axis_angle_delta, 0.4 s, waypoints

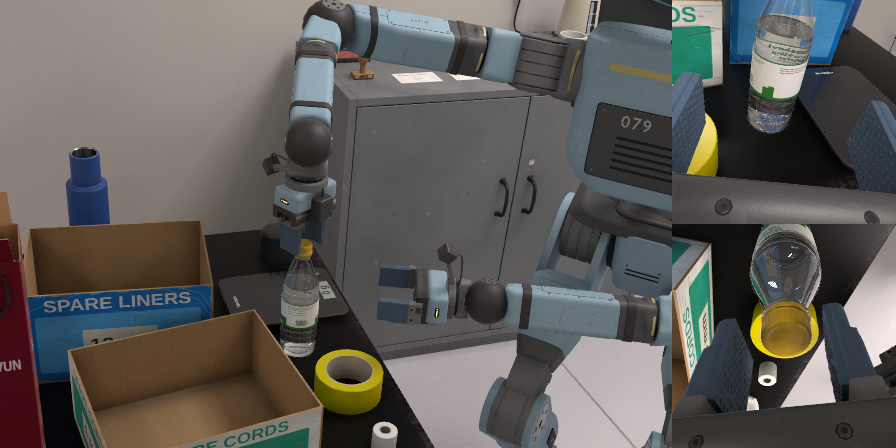R 615 -499 224, 0 -1 -100, -96 27 0, 48. L 561 -363 136, 38 -93 0, -93 -38 0, 94. Camera 1768 85 966, -80 -36 -48, -45 89 6

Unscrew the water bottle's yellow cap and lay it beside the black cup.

right position: 0.0 0.1 -0.6; rotation: 0.16 -0.96 0.25 0.1
left position: 0.0 0.0 0.0
